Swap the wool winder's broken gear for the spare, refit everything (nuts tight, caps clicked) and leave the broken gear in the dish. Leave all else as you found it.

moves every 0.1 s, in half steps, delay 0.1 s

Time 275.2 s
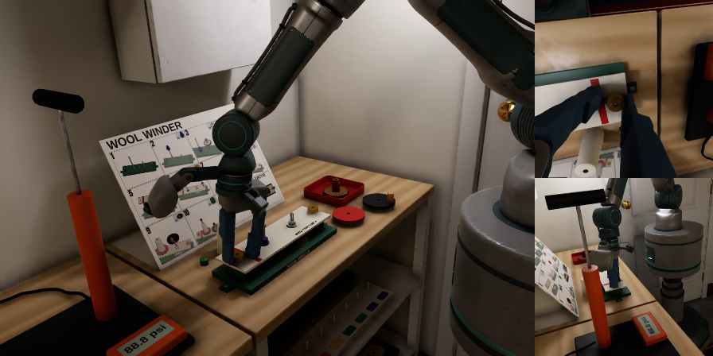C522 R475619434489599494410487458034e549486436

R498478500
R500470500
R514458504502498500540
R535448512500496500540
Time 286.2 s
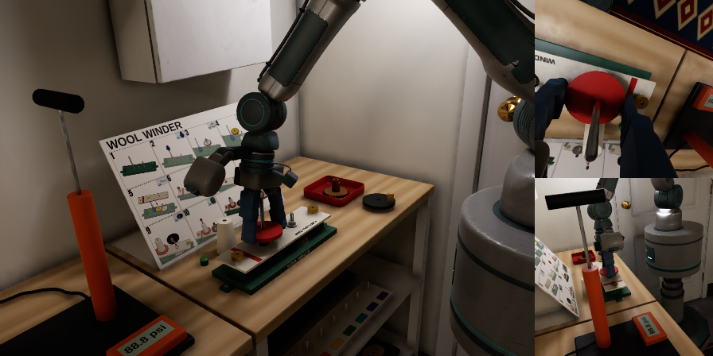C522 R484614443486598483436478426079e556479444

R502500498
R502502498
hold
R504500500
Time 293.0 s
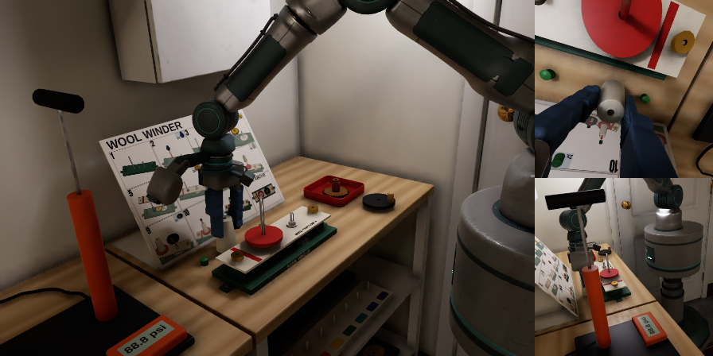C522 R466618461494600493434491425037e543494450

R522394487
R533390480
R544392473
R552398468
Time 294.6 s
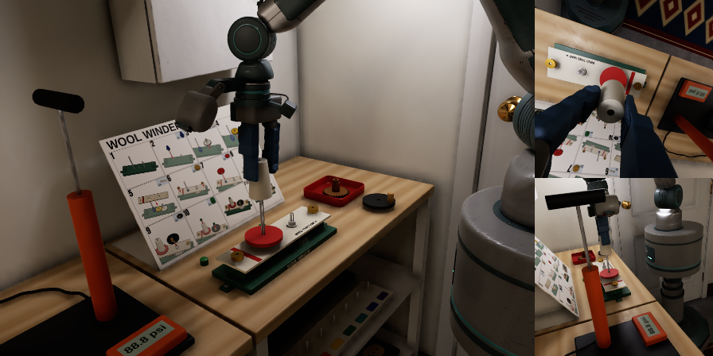C522 R487582447494600493434491425037e572468440

hold
R504500500
hold
R504502500
R502500500
R502502500
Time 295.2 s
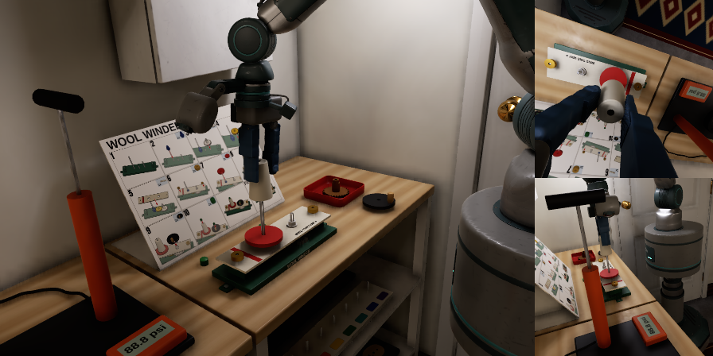C522 R487582447494600493434491425037e572468440

hold
R504502500
hold
R502502500
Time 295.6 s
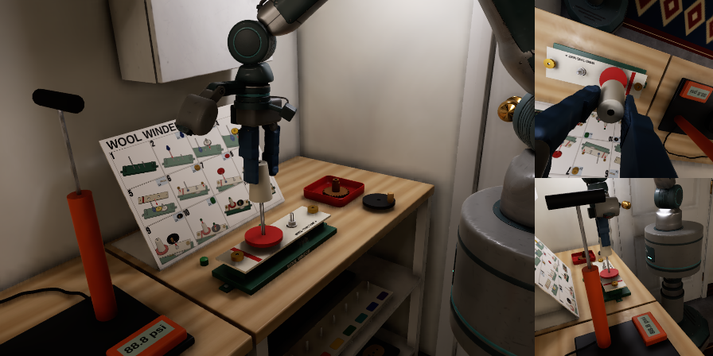C522 R487583447494600493434491425037e572468440

R502502500
R502502500
R504500500
hold
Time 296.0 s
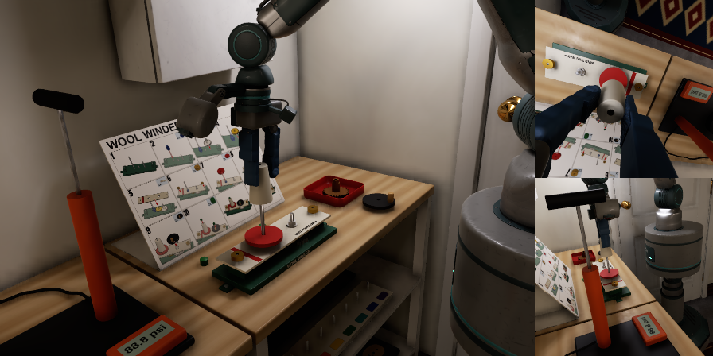C522 R487584447494600493434491425037e571468440

hold
hold
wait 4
R504504500
R504514500
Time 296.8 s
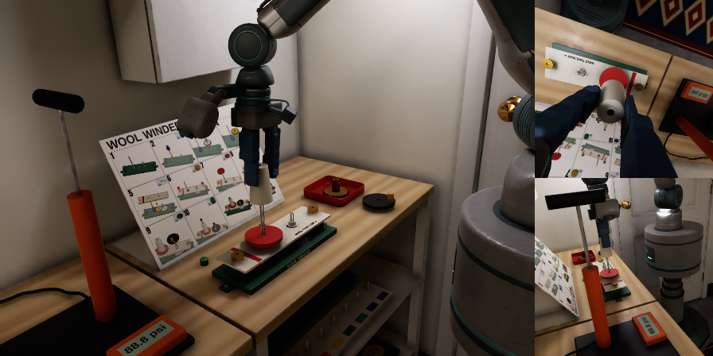C522 R487584447494600493434491425037e571468440

R502528500
R502540500
R502552500
R504558500
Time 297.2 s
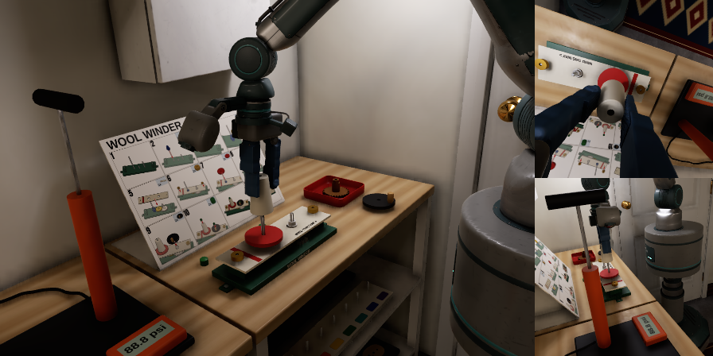C522 R487591447494600493434491425037e568470441

R504552500
R502542500
R502528500
R502518500
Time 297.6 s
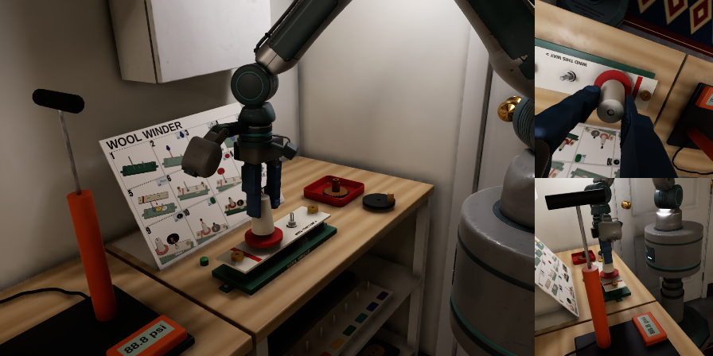C522 R487602447494600493434491425037e563474441

hold
R504500500
R504498500
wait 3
R502498500500500500515
hold
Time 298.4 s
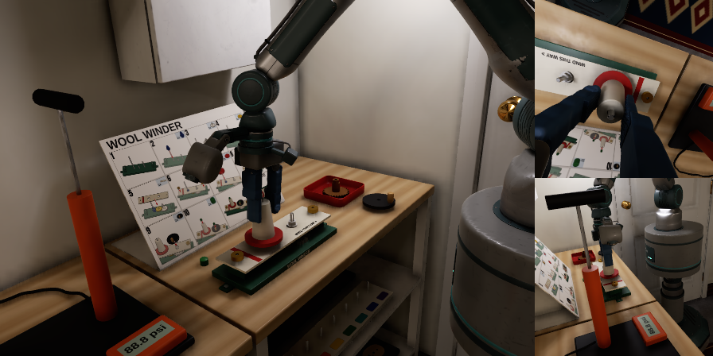C522 R488604447494600493434491425037e561475442

hold
hold
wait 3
R502494498
R500490498
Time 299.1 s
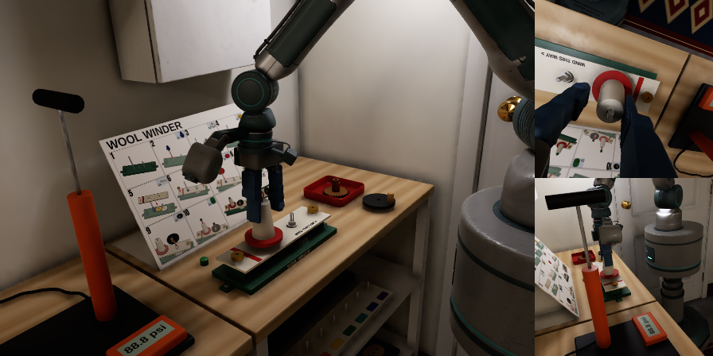C522 R487604447494600493434491425052e561475442

R500482496
R500470496
R500454498
R502442500
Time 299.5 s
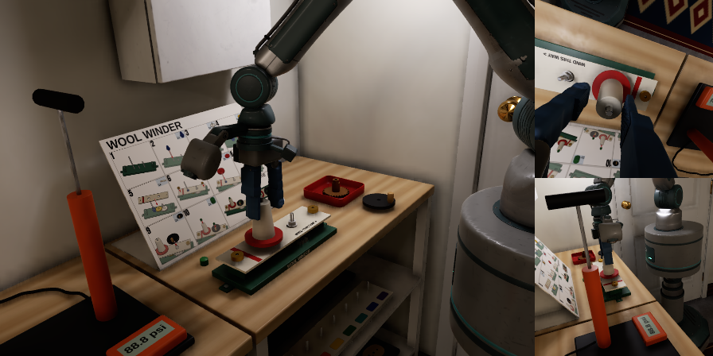C522 R487601447494600493434491425052e563474441

R502436500
R515434510500500500480
R537436525
R563446544
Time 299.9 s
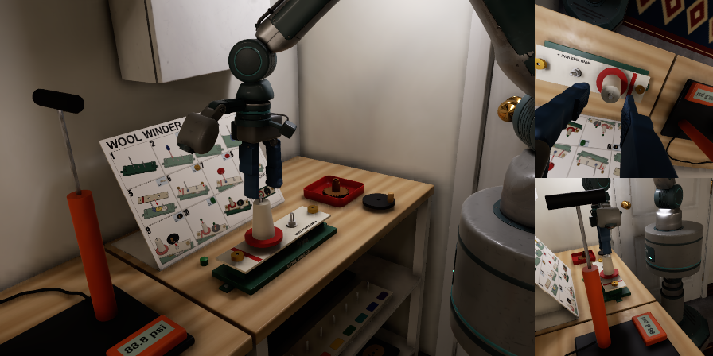C522 R488589447494600493434491425052e569470440

R582464558500500498500
R593484568502500498500
R596496570502500496500
R598502570502500496500
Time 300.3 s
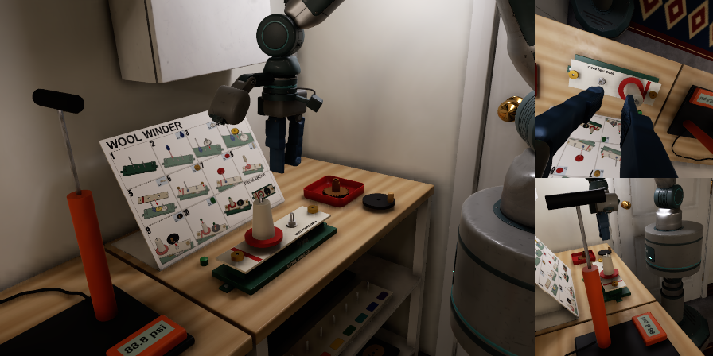C522 R502581458494600493435491425032e583463443

R598508570504500497500
R598514570504500497500
R597518568504500497500
R595520568504500497500
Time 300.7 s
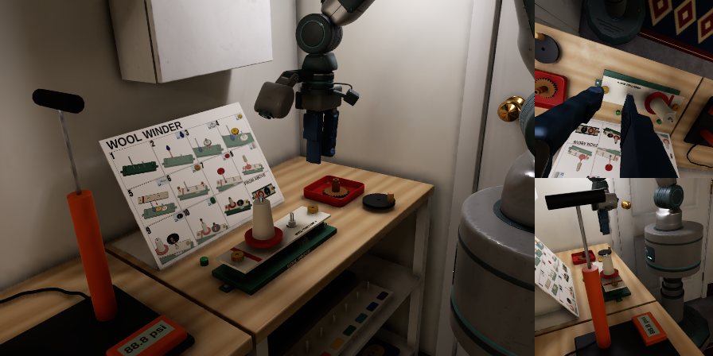C522 R522583472495600495435493425032e594459445

R595524568504500497500
R595530568504500497500
R595534568505500495500
R591540567
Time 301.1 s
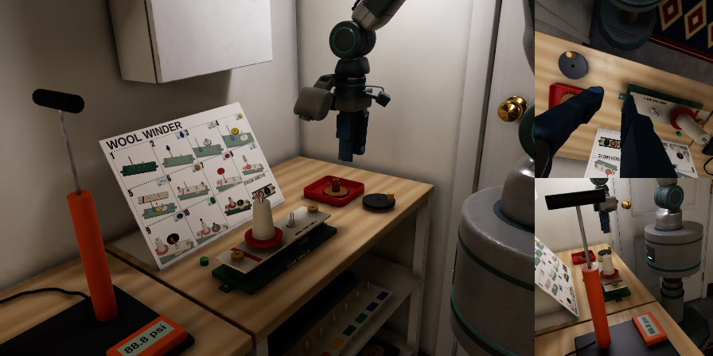C522 R541588485496600497435495425032e600458448

R589546565504500497500
R585556561504500497500
R580566556
R565572546
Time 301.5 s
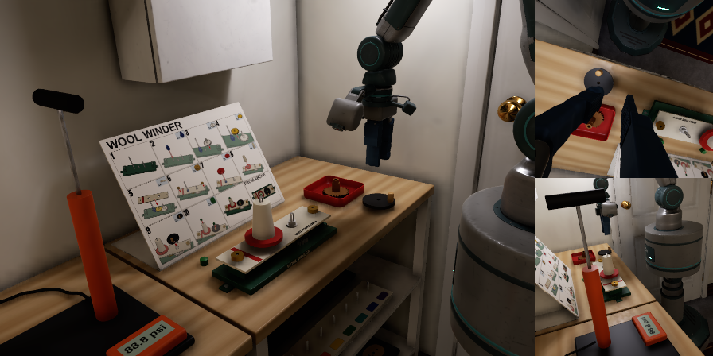C522 R559597498498600498435497424032e601459455

R545574532502500496500
R524562515
R507544505
R502522500
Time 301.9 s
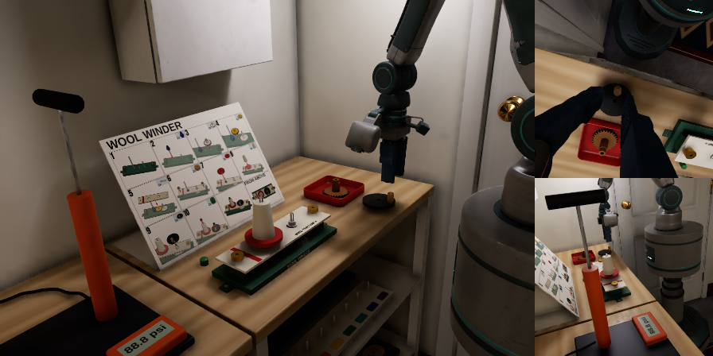C522 R569612505500600498435499424032e597464468

R500508498
R500500498502500500500
hold
hold
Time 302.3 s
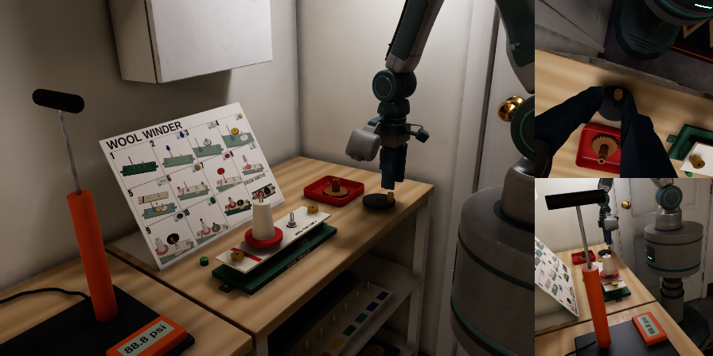C522 R569615506500600499435499424032e595466470

hold
hold
hold
R500500498
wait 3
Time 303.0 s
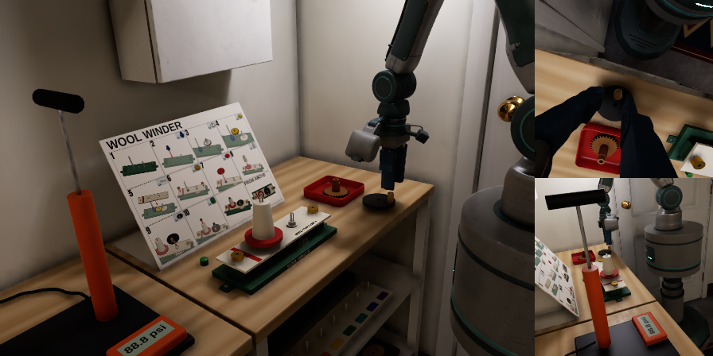C522 R569615506500600500435500424032e595466471

R500508498500498500500
R500520498
R500536498500498500500
R502544498
R502538498
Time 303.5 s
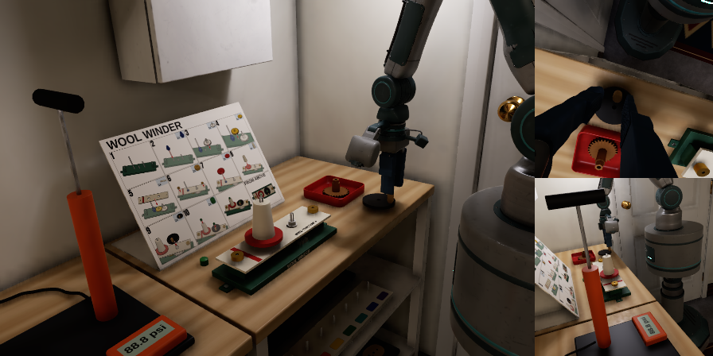C522 R568620506500600499435500424032e592468474

R502526498
R502512500
R504504502
hold
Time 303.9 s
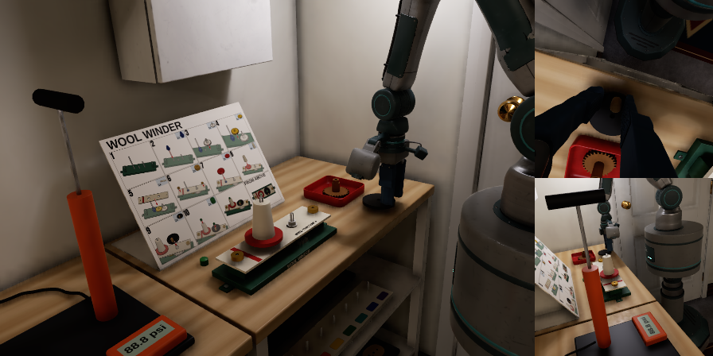C522 R569626506500600499436500423032e589472479

R502496500
hold
R500498498502498500474
hold
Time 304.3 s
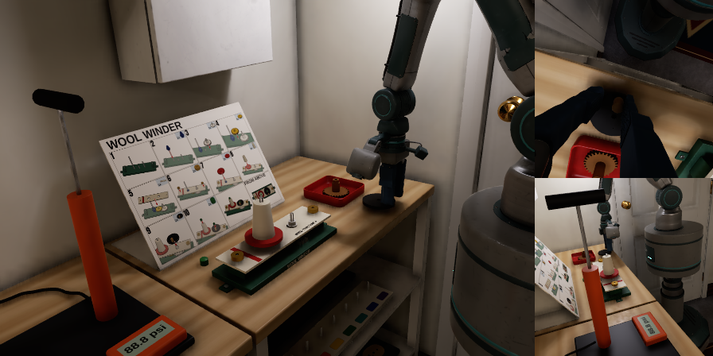C522 R569626506500600500436500423032e589472479

R502498498500500500500
hold
hold
hold
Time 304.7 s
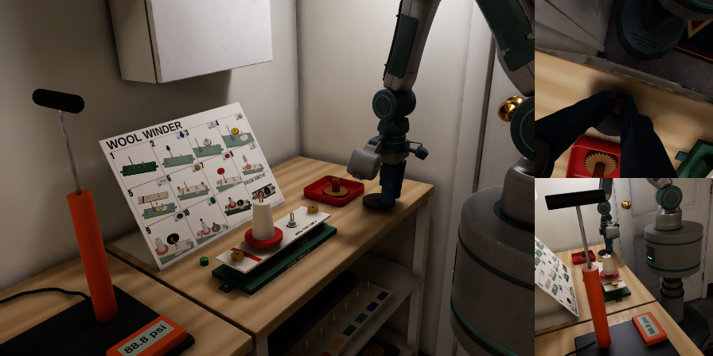C522 R569626506500600500436500423014e589472479

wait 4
R500484498
R498466498
R491442491
R480424481500498500500
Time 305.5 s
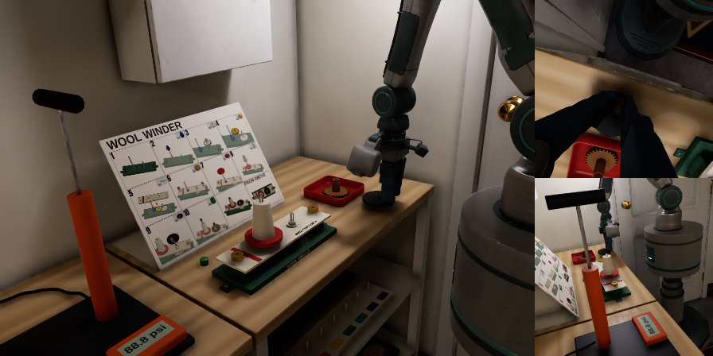C522 R569623506500600500436500423014e590470477

R462418467
R445422455500498500500
R432434447500496500500
R424444443
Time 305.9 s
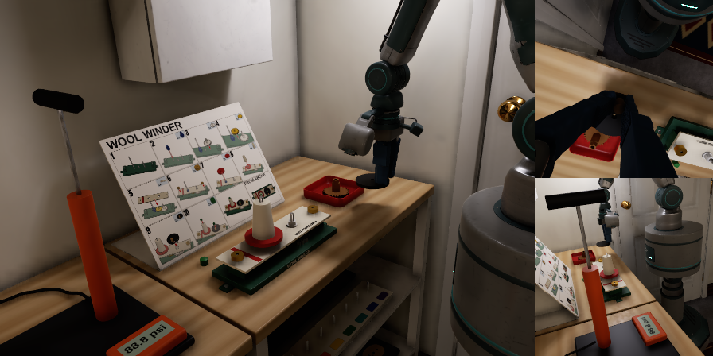C522 R562608500500600501437501423014e596463462

R419454438498496502500
R417460436498496502500
R415468433498496502500
R413474433498496502500
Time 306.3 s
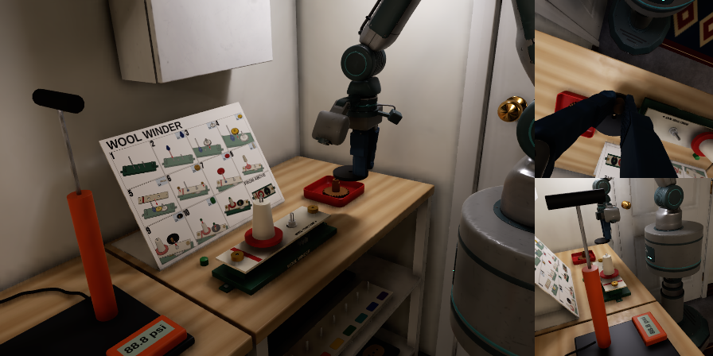C522 R546598489501600501439501421014e595460452

R414482431498496502500
R414488431498496502500
R414496431
R413508435498496502500
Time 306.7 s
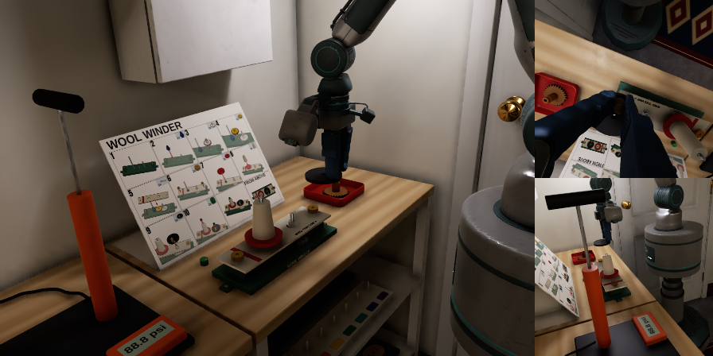C522 R528594475501600501441501419014e589461447

R426528445
R445546457
R471552476
R491548491
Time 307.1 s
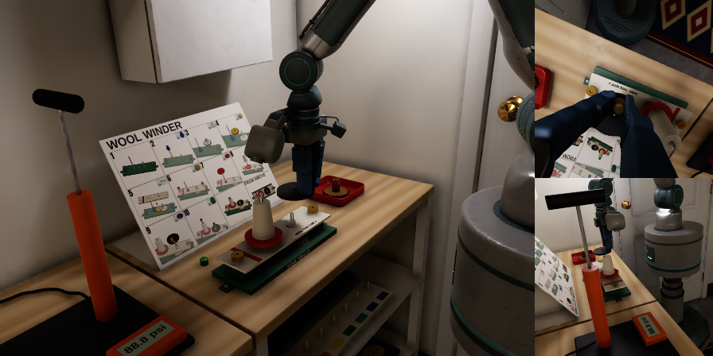C522 R513599464501600500442501418014e577466446

R502536500
R502522500
R502508500500500502500
hold
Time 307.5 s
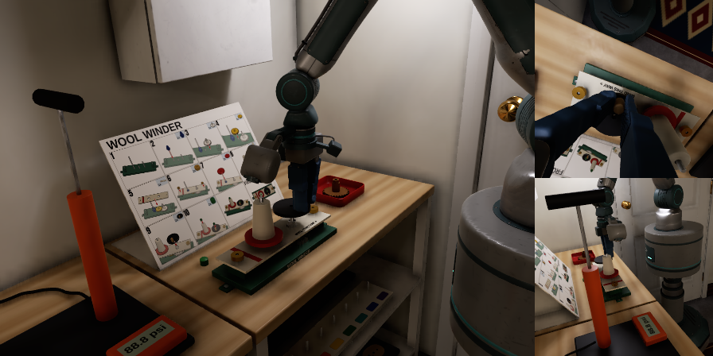C522 R511607463500600500442500418014e571469447

hold
hold
hold
R502498500
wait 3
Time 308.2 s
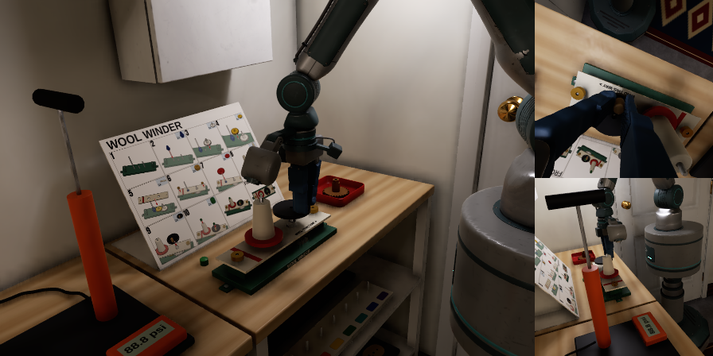C522 R511608463500600500442500418014e571470447

R502500502502498502500
R502502502503496504500
hold
hold
hold
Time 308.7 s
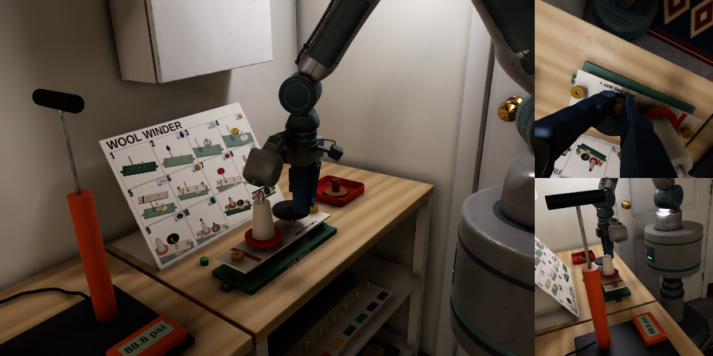C522 R511608463498600501444500417014e571469447

R504500500
R504504500
R502504500
R502502500
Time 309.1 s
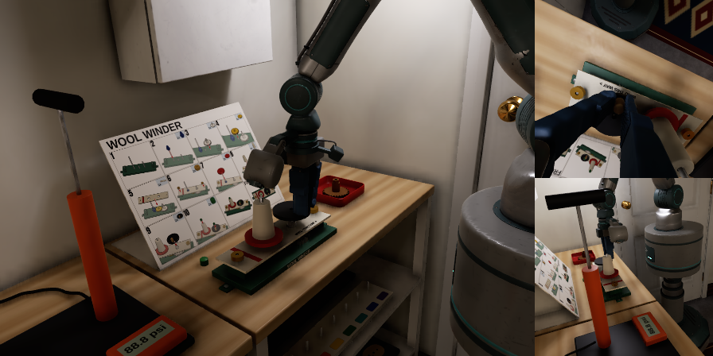C522 R511609463498600501444500417014e570470447

R502502500502500500500
hold
R502502500
R502502500
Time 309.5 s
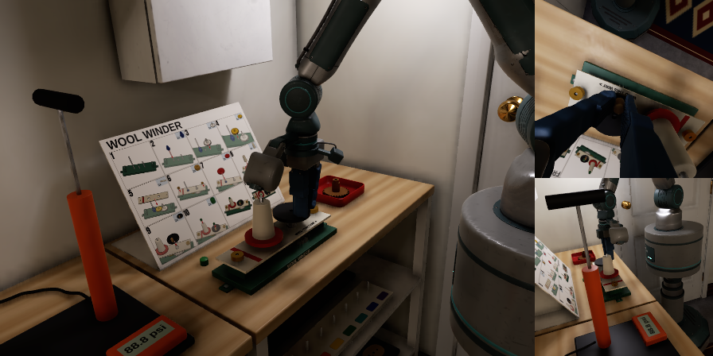C522 R511610463498600502444501417014e570470447

R502502500
R502504500
R502506500
R502504500
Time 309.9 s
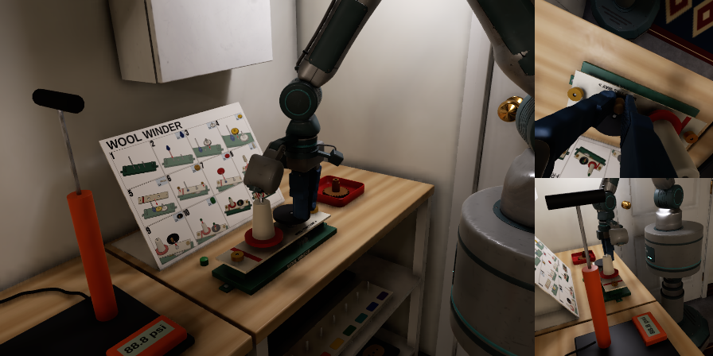C522 R511611463498600502444501417014e569471447

R502502500
R502502500
hold
R502502500
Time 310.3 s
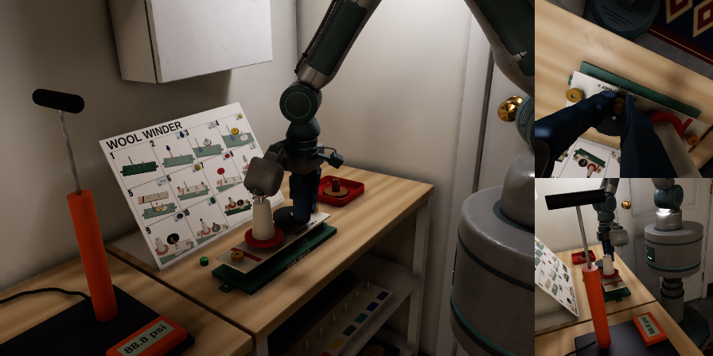C522 R511612463498600502444501417014e568471447

R502502500
R502506500
R502506500
hold
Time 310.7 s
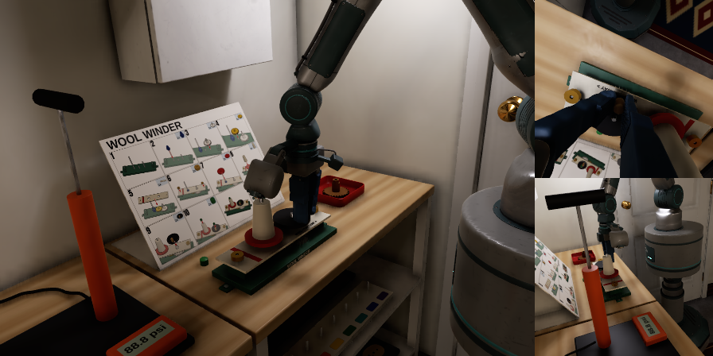C522 R511614463498600502444501417014e567472447

R502498500
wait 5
R502498500500500500518
hold
hold
hold
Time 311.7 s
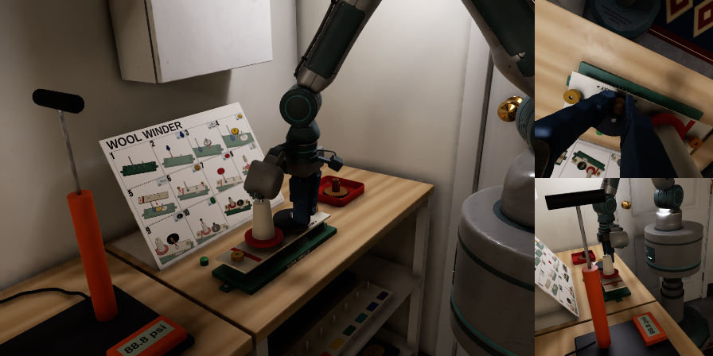C522 R511614463498600502444501417016e567472447

hold
R502496498
R502492498
R500486496
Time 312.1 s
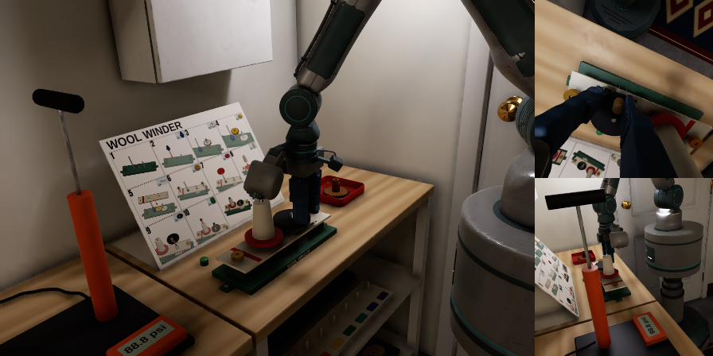C522 R511614463498600502444501417032e567472447

R500478496
R500464498
R502448500
R502436500
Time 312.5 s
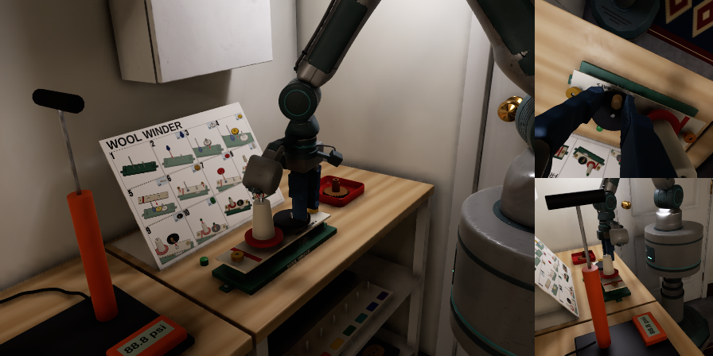C522 R511610462498600502444501417032e569470446

R502432498
R486430496498502500500
R465430492496502502500
R435446484496502502500
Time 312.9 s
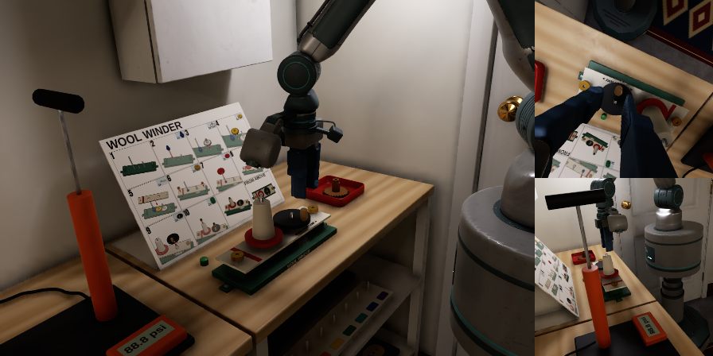C522 R510597462498600502443500418032e577465444

R412470477496504502500
R398496474494506501500
R396510473494506503500
R400522474493504505500
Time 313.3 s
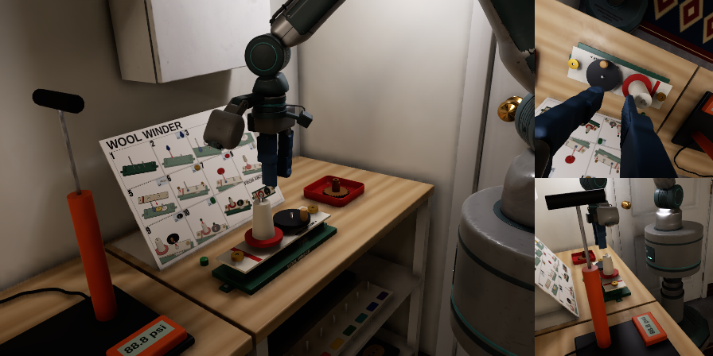C522 R493590458497600498441497419032e571469443

R402532474493504507500
R408544477493506505500
R410552477493506505500
R420564480493504507500
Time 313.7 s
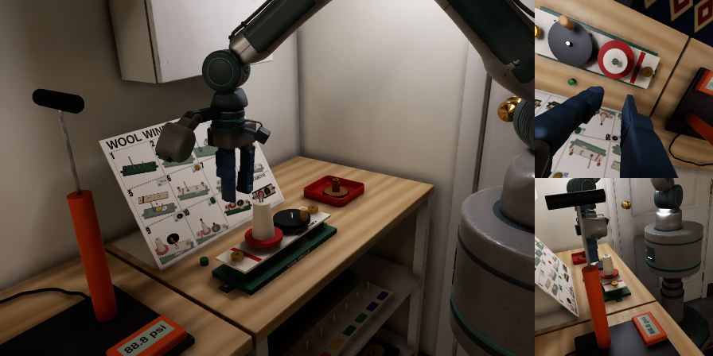C522 R473596453495600494438492422032e555480444

R430576481493504507500
R449580488495504505500
R469580492498504504500
R488562497
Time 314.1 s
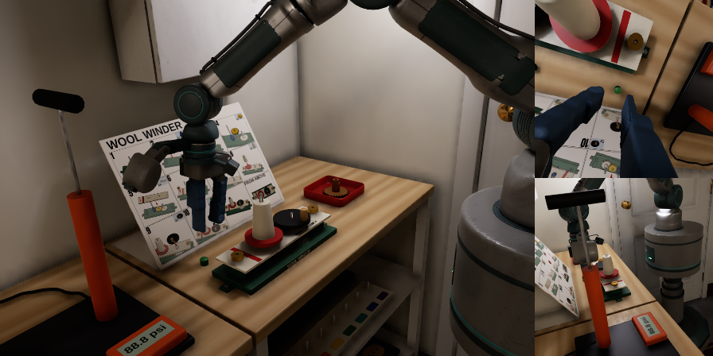C522 R458611450493599490436488424032e542495445

R498542500
R502522500500500504500
R502514500
R502506500
